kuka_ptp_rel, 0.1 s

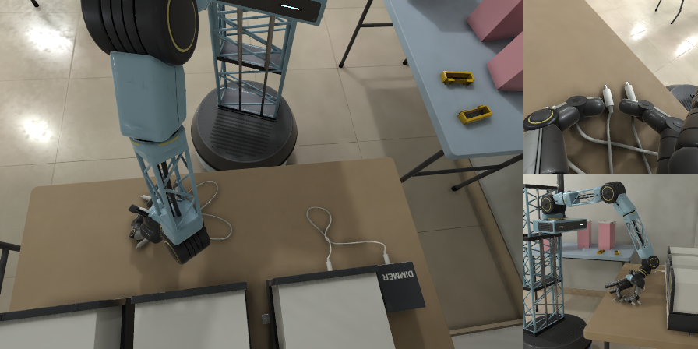R joints 3 76 10 80 121 -68 62, 702 -147 14, -29 -69 -66, -95 30 10, 20, tips 0 -22 157, 30 125 157, 0 22 160, -30 125 157. Torso joints 639. Camera 859 191 883, -38 -2 -92, -22 97 7

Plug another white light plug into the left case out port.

PTP_REL {A1 0.01, A2 -0.14, A3 0.01, A4 0.15, A5 0.00, A6 0.01, A7 0.03}
GRIP(14.1)
SET_thumb({thumb_x 0.0, thumb_y 3.9, thumb_z -0.9})
SET_middle({middle_x 0.0, middle_y -3.0, middle_z 0.0})
